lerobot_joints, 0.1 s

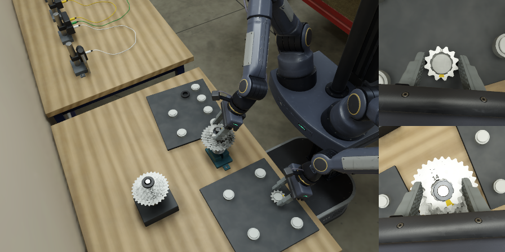R joints -32 42 6 98 119 -55 98, 508 -12 175, 46 -20 -86, -39 -92 1, 57. L joints 67 45 55 133 56 -31 62, 415 249 38, 51 -18 -84, -34 -94 0, 49. Torso joints 535. Base. Camera 844 631 1123, -21 -58 -78, -90 44 -8
{"right_j1.pos": -32.4, "right_j2.pos": 41.7, "right_j3.pos": 5.8, "right_j4.pos": 97.9, "right_j5.pos": 118.7, "right_j6.pos": -54.6, "right_j7.pos": 98.5, "right_grip.pos": 52, "left_j1.pos": 67.5, "left_j2.pos": 45.5, "left_j3.pos": 54.5, "left_j4.pos": 133.3, "left_j5.pos": 55.8, "left_j6.pos": -30.5, "left_j7.pos": 61.9, "left_grip.pos": 45, "t1.pos": 534.9, "forward.pos": 0.0, "left.pos": 0.0, "turn_left.pos": 0.0}

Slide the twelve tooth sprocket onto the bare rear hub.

{"right_j1.pos": -32.3, "right_j2.pos": 41.1, "right_j3.pos": 6.2, "right_j4.pos": 97.5, "right_j5.pos": 119.4, "right_j6.pos": -55.2, "right_j7.pos": 97.5, "right_grip.pos": 43, "left_j1.pos": 67.5, "left_j2.pos": 45.5, "left_j3.pos": 54.5, "left_j4.pos": 133.3, "left_j5.pos": 55.8, "left_j6.pos": -30.6, "left_j7.pos": 61.9, "left_grip.pos": 9, "t1.pos": 534.9, "forward.pos": -0.1, "left.pos": 0.2, "turn_left.pos": 0.0}
